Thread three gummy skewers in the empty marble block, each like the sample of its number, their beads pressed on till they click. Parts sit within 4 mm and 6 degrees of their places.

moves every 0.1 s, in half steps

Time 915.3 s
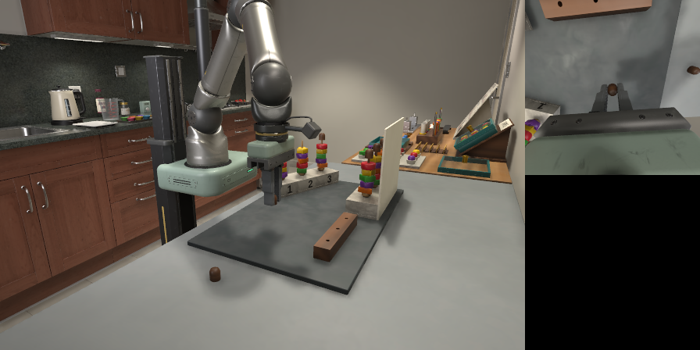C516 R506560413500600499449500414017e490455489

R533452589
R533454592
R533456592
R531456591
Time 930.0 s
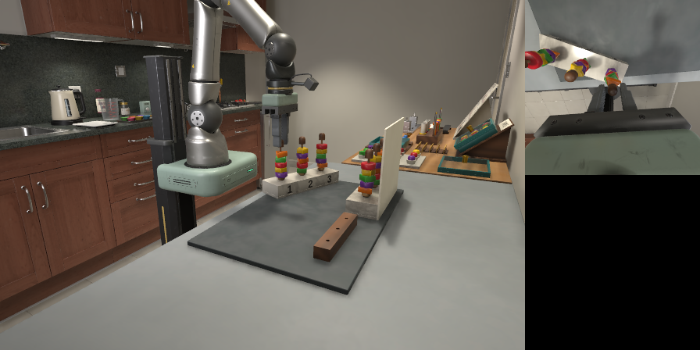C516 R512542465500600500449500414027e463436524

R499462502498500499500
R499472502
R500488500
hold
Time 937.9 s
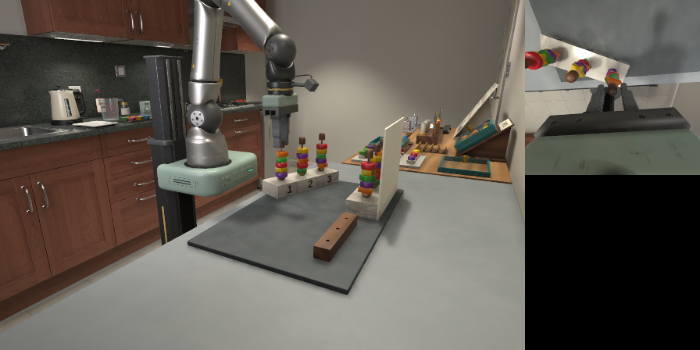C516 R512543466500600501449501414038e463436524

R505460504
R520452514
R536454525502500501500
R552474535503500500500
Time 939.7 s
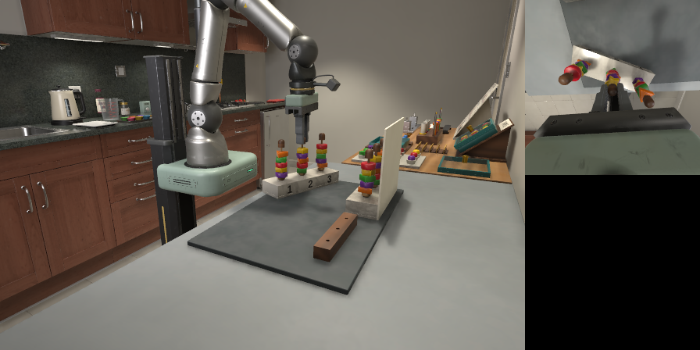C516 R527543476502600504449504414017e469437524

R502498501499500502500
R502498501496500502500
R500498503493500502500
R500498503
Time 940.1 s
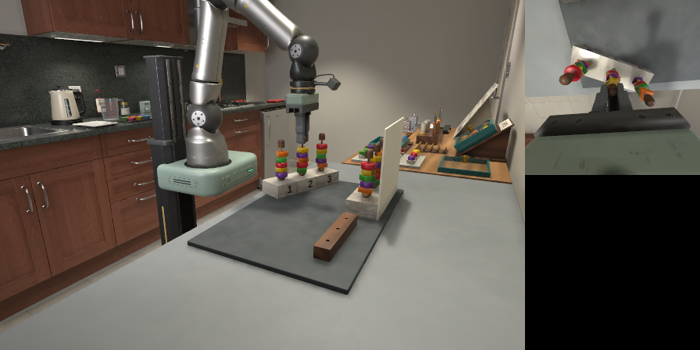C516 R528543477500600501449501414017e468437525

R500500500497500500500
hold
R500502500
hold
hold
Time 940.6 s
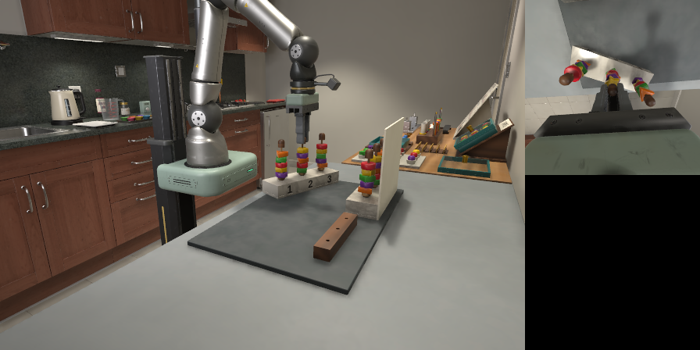C516 R528543477500600501449501414017e468437525

hold
R500500500500500500509
hold
R500500500502500501500
R500500500502500501509
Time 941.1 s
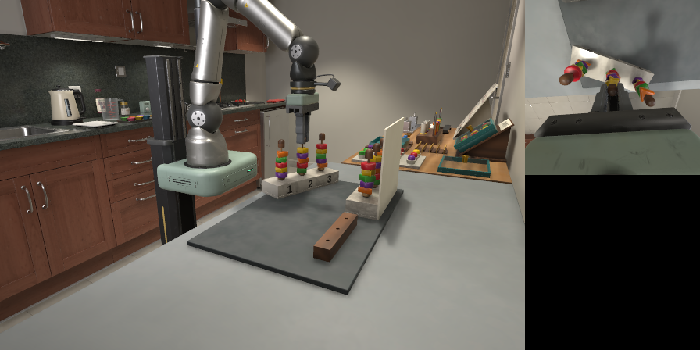C516 R528543477500600501449501414018e468437525

R500500500500500500509
hold
R500500500500500500509
hold
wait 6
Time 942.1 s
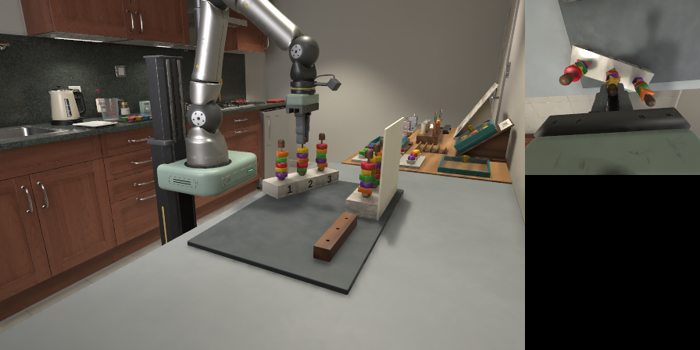C516 R528543477500600501449501414018e468437525

R500500500500500500510
hold
hold
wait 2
R500500500500500500497
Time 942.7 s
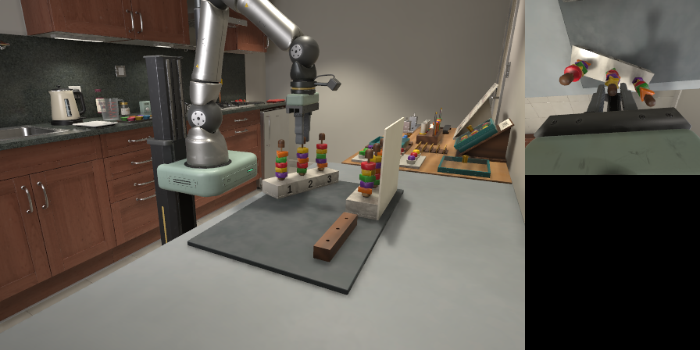C516 R528543477500600501449501414028e468437525

hold
hold
R500500500500500500497
hold
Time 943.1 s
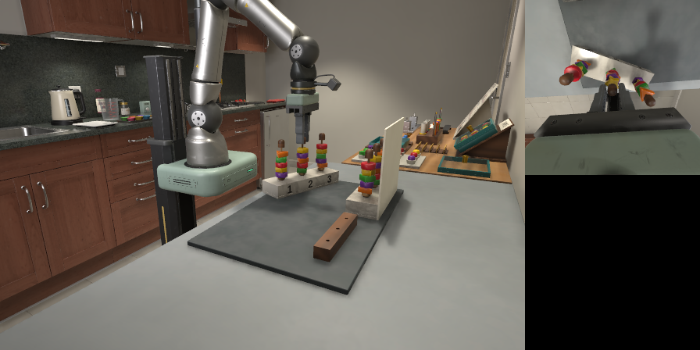C516 R528543477500600501449501414022e468437525

R500500500500500500508
hold
hold
hold
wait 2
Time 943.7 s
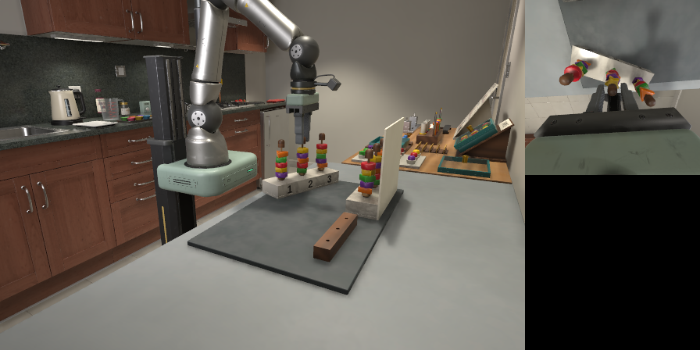C516 R528543477500600501449501414030e468437525

R502484501500500500508
R503466503497500500500
R512454510
R525454520497500500500
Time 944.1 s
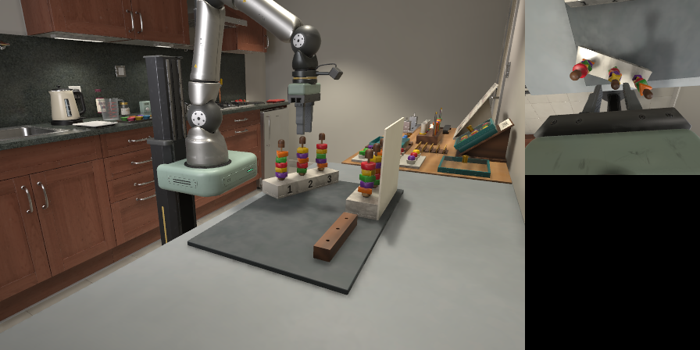C516 R530535478500600500449500414038e465436526

R537468531496500502500
R543484539496500502500
R548502540497500500500
R545516537497500500500
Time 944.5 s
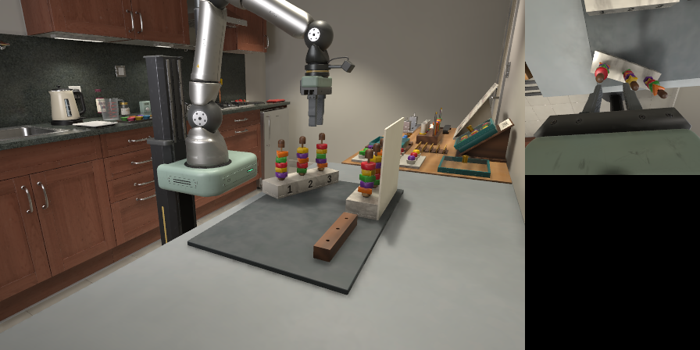C516 R539533486499600497449497414038e467436527

R534536528497500500500
R522550518497500500500
R511542509
R503526503498500499500e516504506
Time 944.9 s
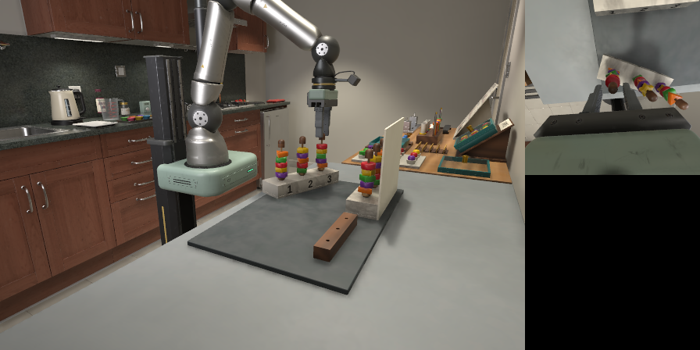C516 R543542490499600495449495414038e474438527

R500512500
R500504500
hold
hold
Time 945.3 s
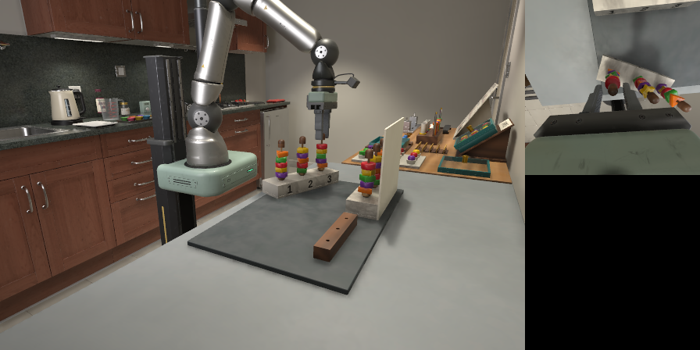C516 R543543490499600495449495414038e475438528

R500500500500500500462
hold
hold
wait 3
R498498499503500500500
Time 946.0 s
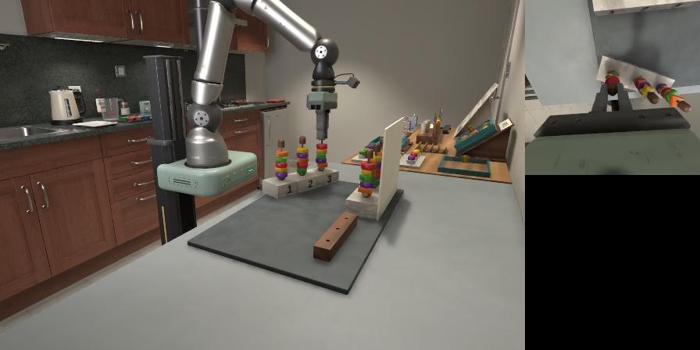C516 R543543490499600495449495414017e475438528

R500498497507500498500
R499498494510500498500
R499498494508500499500
R501500498506500499500
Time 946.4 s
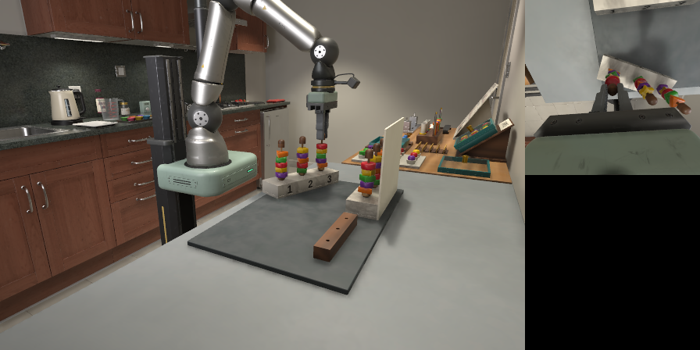C516 R543543489500600500449500414017e475438527

hold
R499502502
R499502502
hold
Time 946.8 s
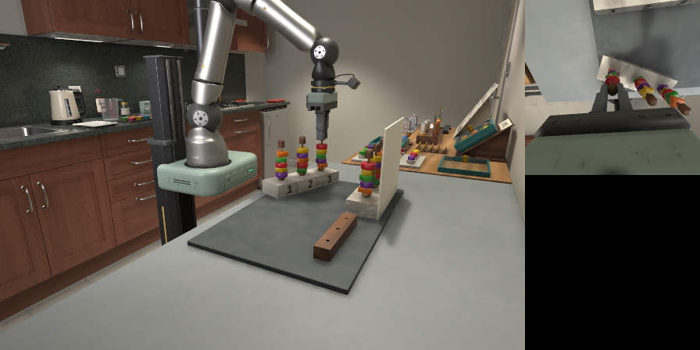C516 R543543489500600501449501414017e475438527

hold
R499500502500500500509
hold
R500500500500500500509
R500500500500500500509
hold
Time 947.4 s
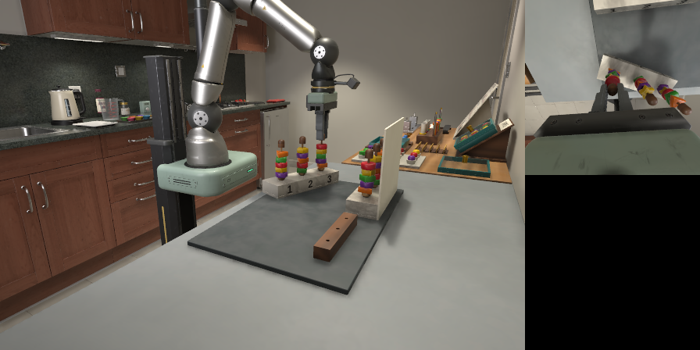C516 R543543489500600501449501414018e475438527

R500500500500500500509
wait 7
R500500500500500500510
hold
hold
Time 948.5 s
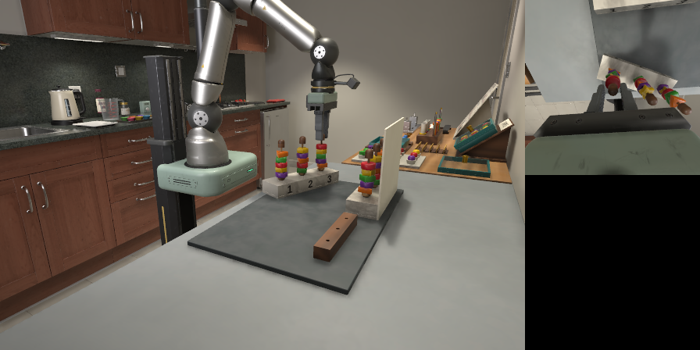C516 R543543489500600500449500414028e475438527

hold
hold
R500500500500500500497
hold
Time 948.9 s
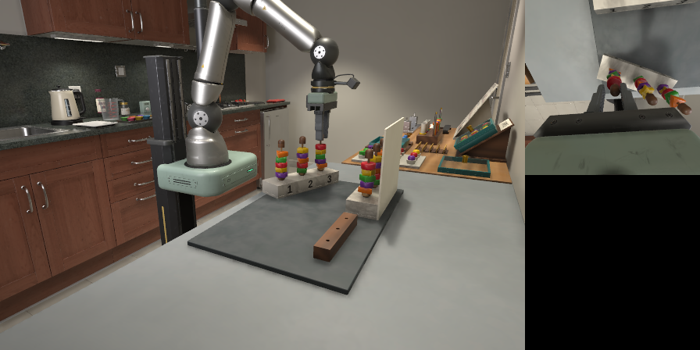C516 R543543489500600501449501414024e475438527

R500500500500500500497
hold
R499500502500500500497
R499500502500500500508
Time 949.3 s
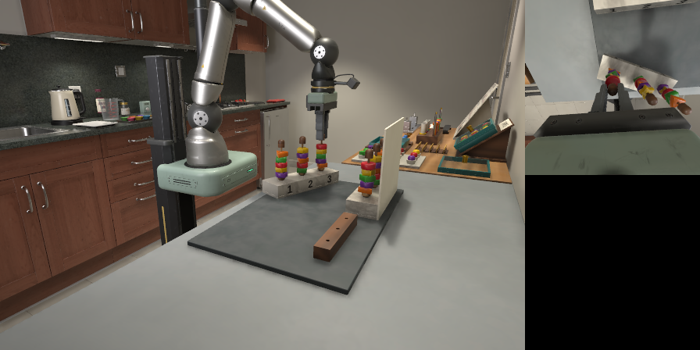C516 R543543489500600501449501414018e475438527

hold
hold
hold
hold
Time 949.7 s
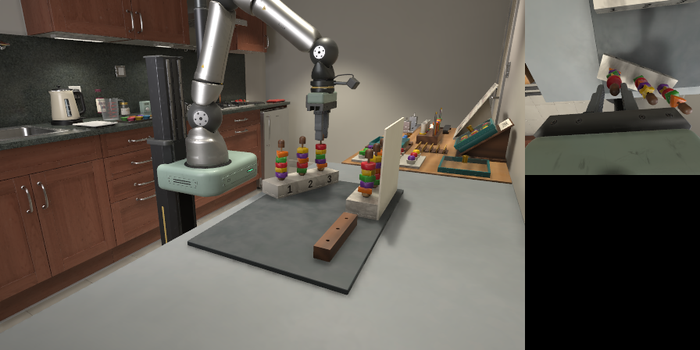C516 R543543489500600501449501414029e475438527

hold
R500500497498500499500
R498500499496498499500
R498500499496498499500
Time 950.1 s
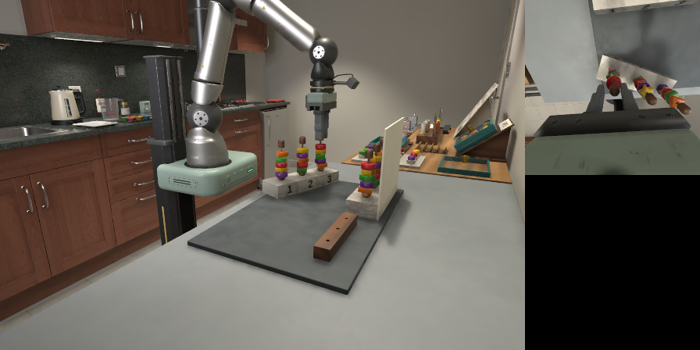C516 R543543489501600499449500414029e475438527

R500500500498500499500
hold
hold
R500500500500500500470
hold
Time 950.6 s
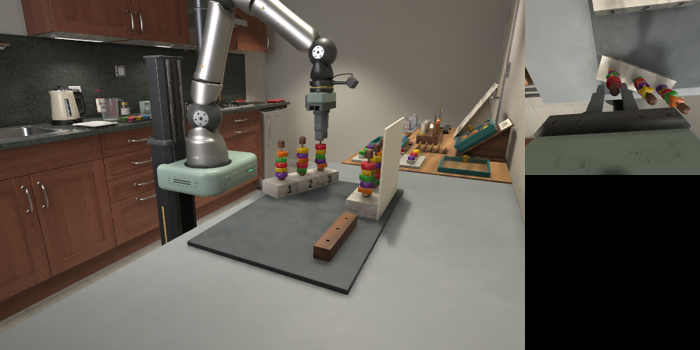C516 R543543489501600498450499414022e474438527

hold
hold
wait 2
R498500499502500501500
R500498497503500503500
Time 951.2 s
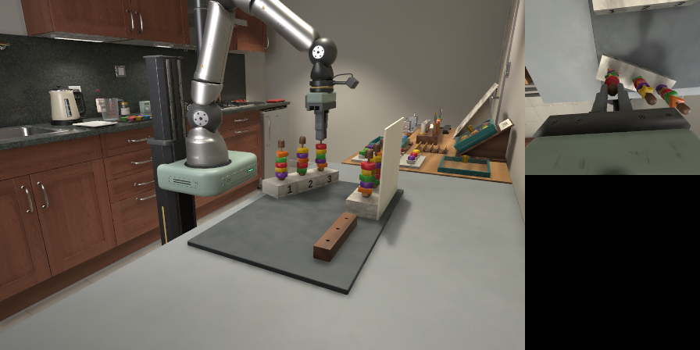C516 R542543488501600499449500414017e474438527

R500498497503500503500
R500498497503500503500
hold
R498502499
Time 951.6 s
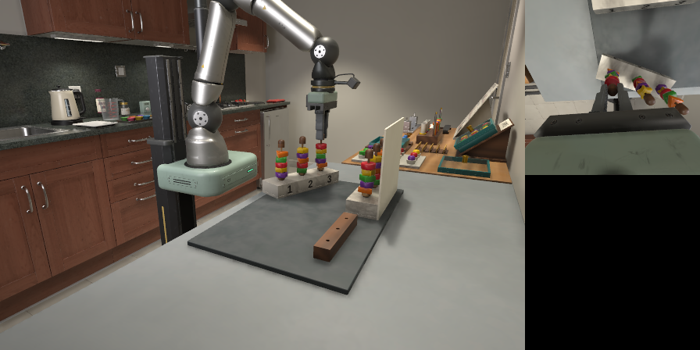C516 R543543488500600501449501414017e475438527

hold
R499502502
hold
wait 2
R500500500500500500509
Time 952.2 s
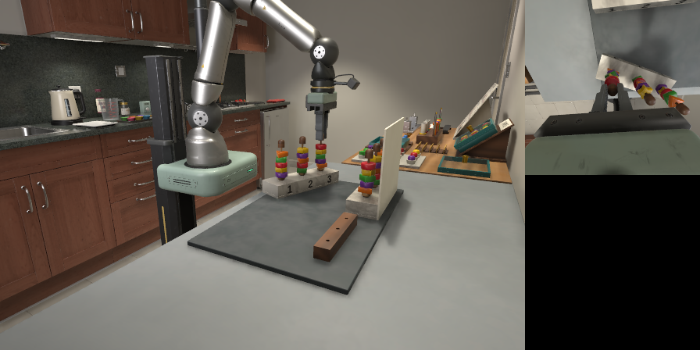C516 R542543488500600501449501414017e475438527

hold
R500500500498500499509
R500500500498500499509
R500500500500500500509
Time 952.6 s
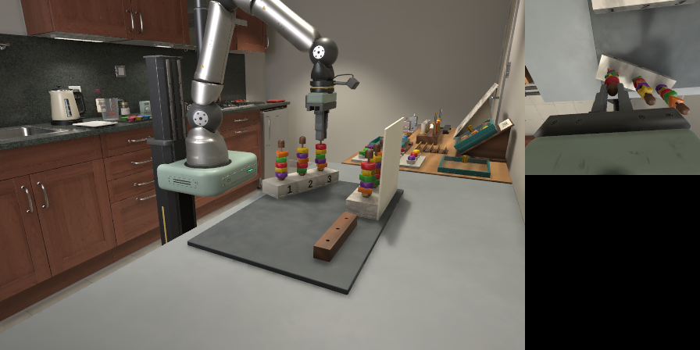C516 R542543488500600500449500414018e475438527

hold
R500500500500500500509
hold
hold
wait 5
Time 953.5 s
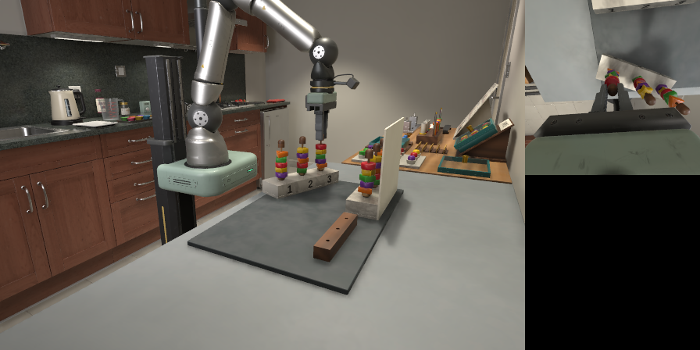C516 R542543488500600500449500414018e475438527

R500500500500500500510
hold
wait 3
R500500500500500500497
hold
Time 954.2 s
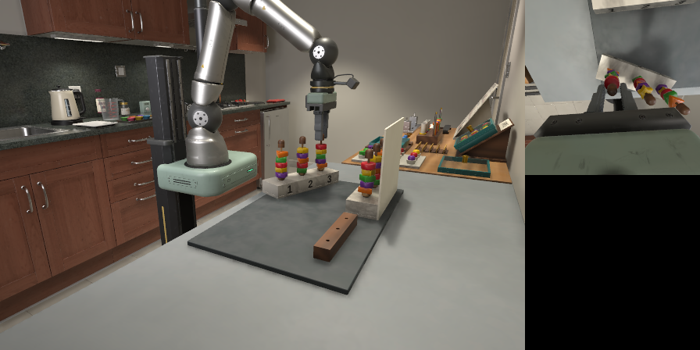C516 R542543488500600500449500414026e475438527

hold
R500500500500500500497
hold
R500500500500500500508
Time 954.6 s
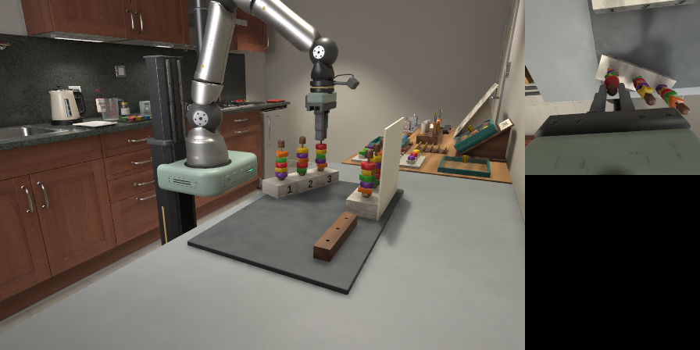C516 R542543488500600500449500414022e475438527

hold
hold
hold
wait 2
R498480499500500500508
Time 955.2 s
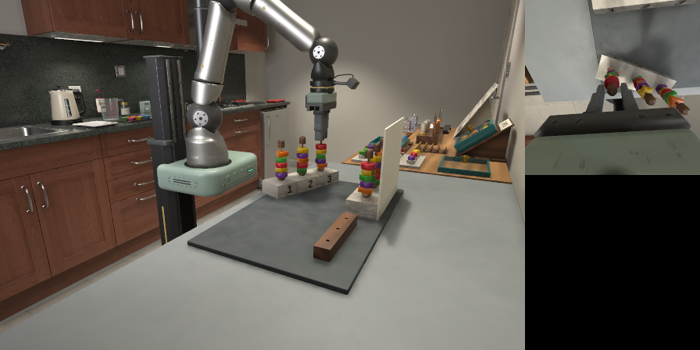C516 R542543488500600500449500414030e475438527

R494462495
R476454482
R457460470503500500500
R445470460
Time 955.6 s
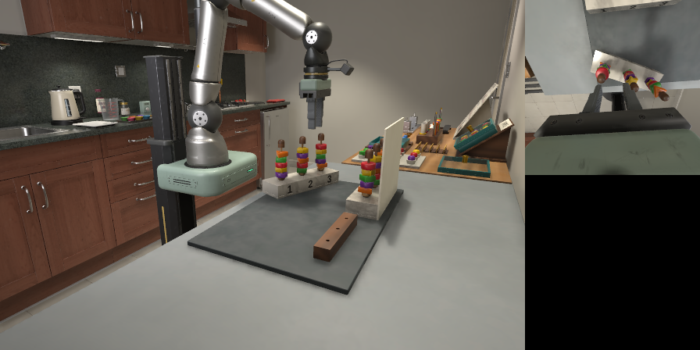C516 R536533483501600501449502414038e468436527

R442484454
R439494455
R439500455502500501500
R440508453
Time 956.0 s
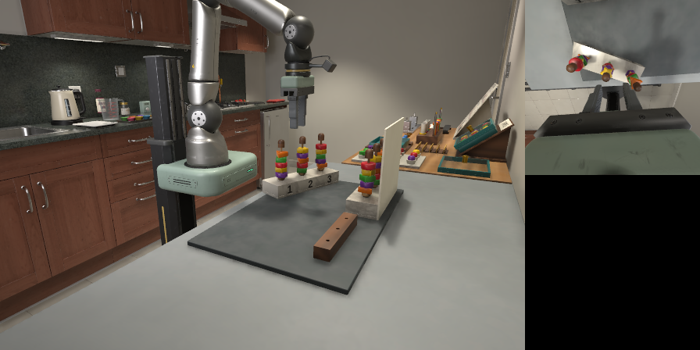C516 R522532473500600503450502414038e461436526

R442518454
R451534462
R462546471
R480542483
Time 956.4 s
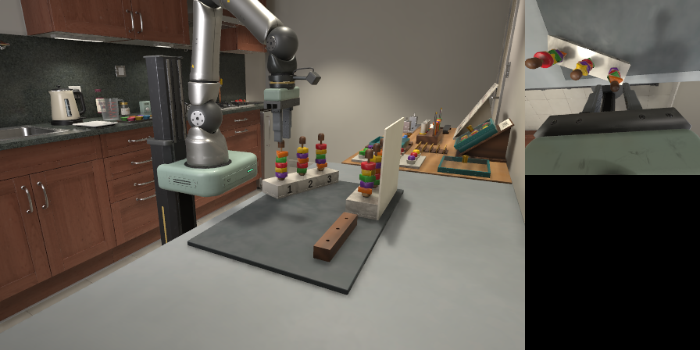C516 R513540465500600503450502414038e462436524

R491528495
R500514500500500500500
R500506500
hold
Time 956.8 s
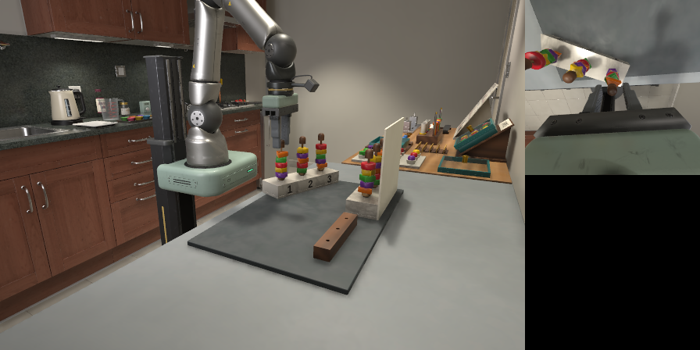C516 R512543465500600503450503414038e464436523

hold
R502500501500500500462
hold
hold
hold
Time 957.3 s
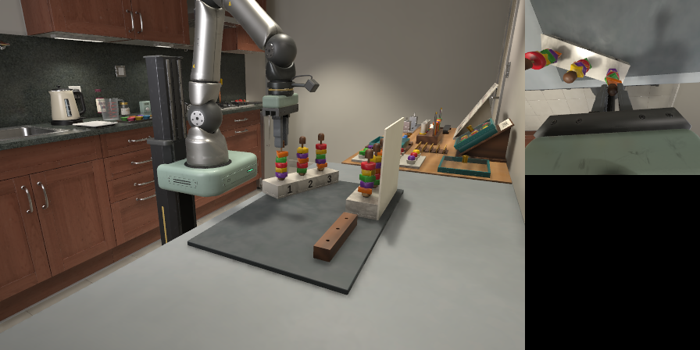C516 R512543465500600503450503414017e464436524

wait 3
R499498502497500500500
R499498502494500501500
hold
hold
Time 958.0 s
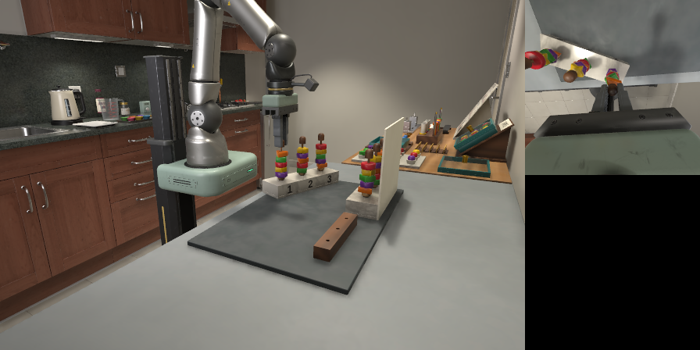C516 R512543466500600500450500414017e463436524

R500500497
R500502497
hold
hold
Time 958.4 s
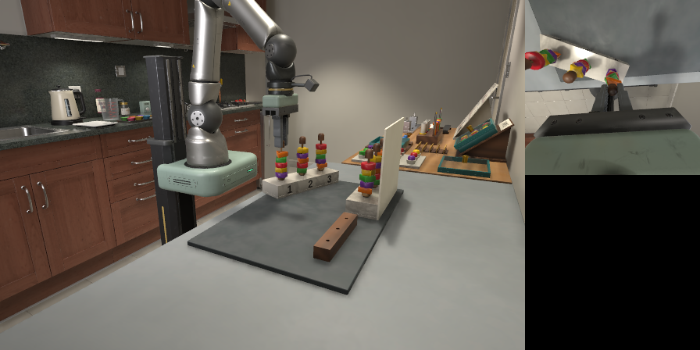C516 R512543465500600501450501414017e463436524

R500502500500500500509
hold
R500500500500500500509
R500500500500500500509
hold
R500502500500500500509
hold
hold
R500500500
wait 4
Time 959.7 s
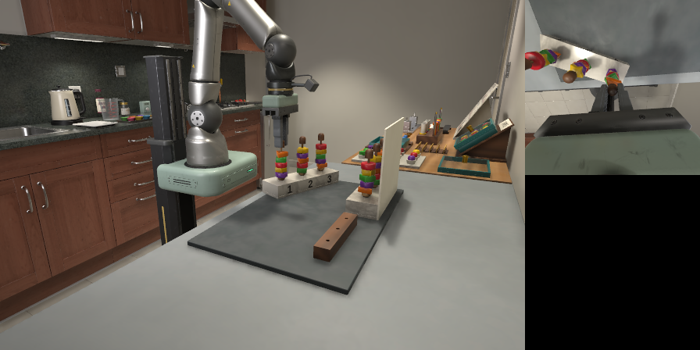C516 R512543465500600501450501414018e464436524

R500500500500500500510
hold
hold
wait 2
R500500500500500500497
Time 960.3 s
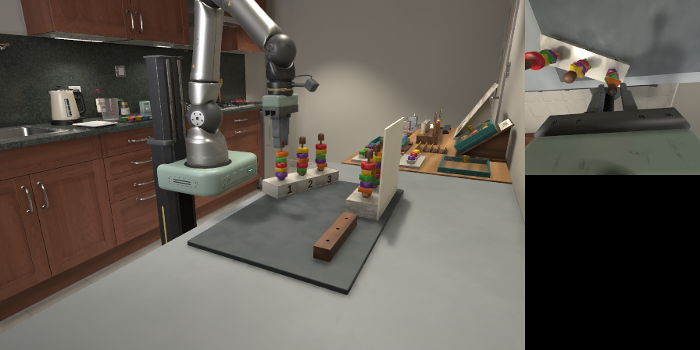C516 R512543465500600501450501414028e464436524

hold
R500500500500500500497
hold
R500500500500500500497
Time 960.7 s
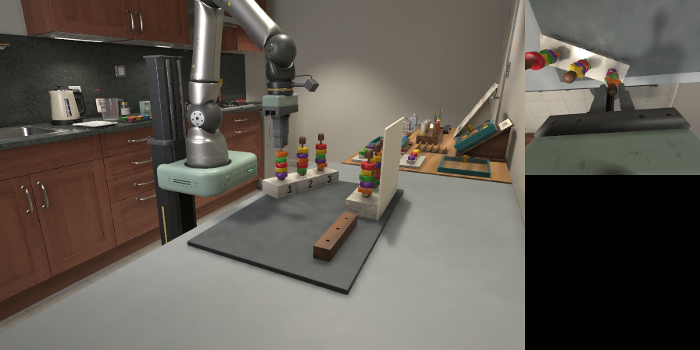C516 R512543465500600501450501414022e464436524

hold
R500500500500500500497
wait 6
R500500500500500500512
hold
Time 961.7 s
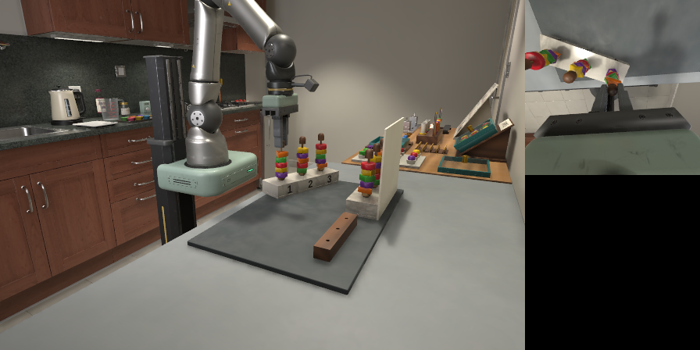C516 R512543465500600501450501414025e464436524

hold
hold
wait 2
R498474499
R497446500
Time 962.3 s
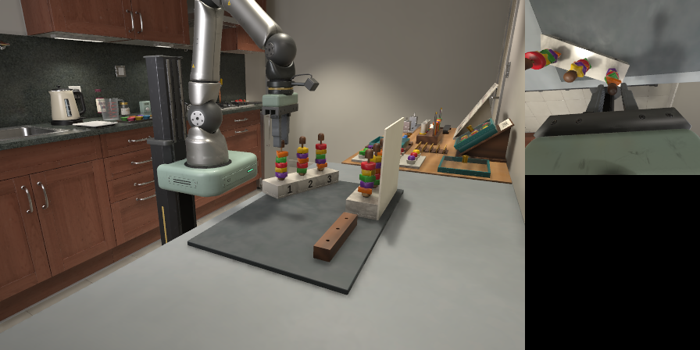C516 R512541465500600501450501414030e462436524

R492422504
R489412507
R488426508
R489450507
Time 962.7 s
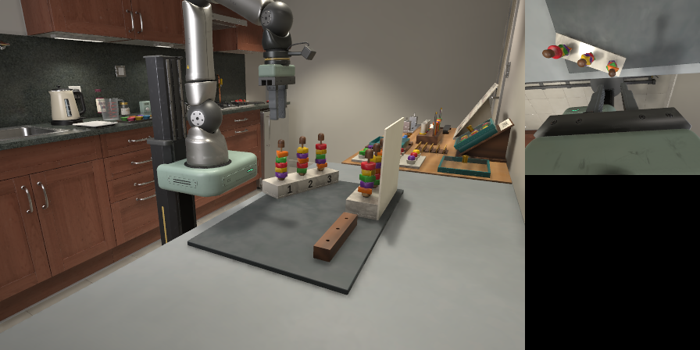C516 R510524467501600501450501414030e451435528

R493472505
R496486502
R499494502
R500498500
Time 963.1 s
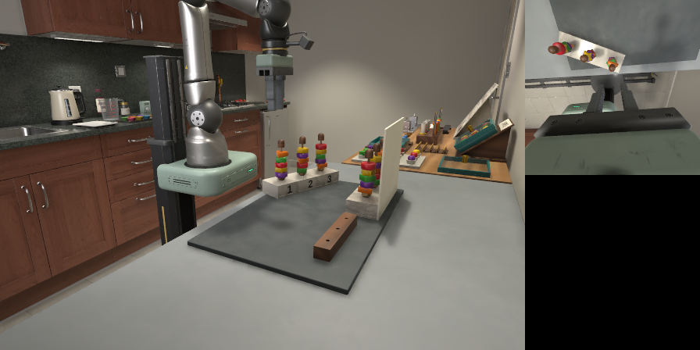C516 R509520467500600501449501414030e448435529

hold
hold
hold
hold
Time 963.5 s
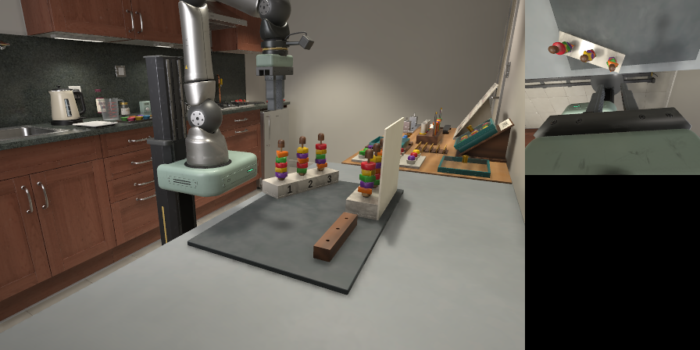C516 R509519467500600501449501414030e448435529

hold
hold
hold
hold
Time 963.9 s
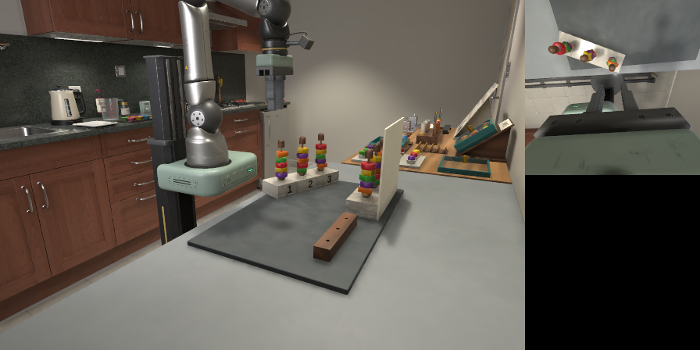C516 R509520467500600501449501414030e449435529

done
